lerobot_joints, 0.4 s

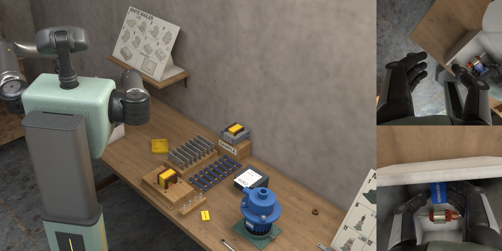R joints 81 -13 -121 52 -62 10 15, 545 81 820, 0 -1 -100, -82 57 0, 29, tips 0 -25 145, 23 21 146, 0 21 146, -23 21 146. L joints 104 38 -124 82 -63 12 -132, 616 301 970, 6 -1 -100, 5 -100 2, 50, tips 0 35 145, 23 -32 146, 0 -33 147, -23 -33 147. Torso joints 810. Base. Camera -1163 -610 2160, 81 11 -58, 15 -99 2
{"right_j1.pos": 81.3, "right_j2.pos": -13.5, "right_j3.pos": -121.2, "right_j4.pos": 52.2, "right_j5.pos": -61.5, "right_j6.pos": 10.0, "right_j7.pos": 15.3, "right_grip.pos": 23, "right_thumb_x.pos": 0.0, "right_thumb_y.pos": -25.4, "right_thumb_z.pos": 144.8, "right_index_x.pos": 23.0, "right_index_y.pos": 21.3, "right_index_z.pos": 146.4, "right_middle_x.pos": 0.0, "right_middle_y.pos": 21.3, "right_middle_z.pos": 146.2, "right_ring_x.pos": -23.0, "right_ring_y.pos": 21.3, "right_ring_z.pos": 146.2, "left_j1.pos": 104.4, "left_j2.pos": 37.9, "left_j3.pos": -124.0, "left_j4.pos": 82.3, "left_j5.pos": -63.2, "left_j6.pos": 12.4, "left_j7.pos": -132.2, "left_grip.pos": 40, "left_thumb_x.pos": 0.0, "left_thumb_y.pos": 34.6, "left_thumb_z.pos": 145.0, "left_index_x.pos": 23.0, "left_index_y.pos": -32.4, "left_index_z.pos": 146.2, "left_middle_x.pos": 0.0, "left_middle_y.pos": -33.1, "left_middle_z.pos": 146.8, "left_ring_x.pos": -23.0, "left_ring_y.pos": -32.8, "left_ring_z.pos": 146.6, "t1.pos": 809.7, "forward.pos": 0.0, "left.pos": 0.0, "turn_left.pos": 0.0}

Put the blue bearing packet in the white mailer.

{"right_j1.pos": 81.2, "right_j2.pos": -13.2, "right_j3.pos": -121.2, "right_j4.pos": 52.7, "right_j5.pos": -61.5, "right_j6.pos": 9.7, "right_j7.pos": 15.5, "right_grip.pos": 24, "right_thumb_x.pos": 0.0, "right_thumb_y.pos": -26.4, "right_thumb_z.pos": 144.8, "right_index_x.pos": 23.0, "right_index_y.pos": 22.3, "right_index_z.pos": 146.4, "right_middle_x.pos": 0.0, "right_middle_y.pos": 22.3, "right_middle_z.pos": 146.2, "right_ring_x.pos": -23.0, "right_ring_y.pos": 22.3, "right_ring_z.pos": 146.2, "left_j1.pos": 104.5, "left_j2.pos": 37.9, "left_j3.pos": -124.0, "left_j4.pos": 82.4, "left_j5.pos": -63.2, "left_j6.pos": 12.4, "left_j7.pos": -132.2, "left_grip.pos": 40, "left_thumb_x.pos": 0.0, "left_thumb_y.pos": 34.5, "left_thumb_z.pos": 145.0, "left_index_x.pos": 23.0, "left_index_y.pos": -33.5, "left_index_z.pos": 146.2, "left_middle_x.pos": 0.0, "left_middle_y.pos": -33.4, "left_middle_z.pos": 146.8, "left_ring_x.pos": -23.0, "left_ring_y.pos": -32.7, "left_ring_z.pos": 147.2, "t1.pos": 809.2, "forward.pos": 0.1, "left.pos": -0.1, "turn_left.pos": 0.0}
